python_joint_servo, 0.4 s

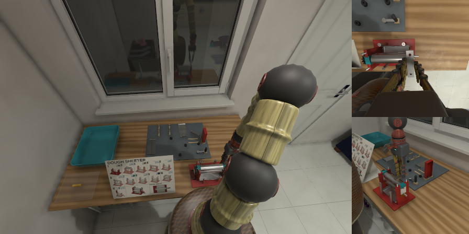R joints 56 20 20 125 3 15 -38, 260 -331 220, 1 0 -100, -35 -94 -1, 21. Torso joints 379. Base. Camera 43 150 1090, 60 -31 -74, -46 -89 0
arm.servo_j([0.972, 0.341, 0.353, 2.180, 0.051, 0.261, -0.662])
arm.gripper.move(0.021)
torso.move(0.379)
base.move(0.000, 0.000, 0.000)

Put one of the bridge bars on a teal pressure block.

arm.servo_j([0.981, 0.382, 0.377, 2.160, 0.014, 0.219, -0.612])
arm.gripper.move(0.000)
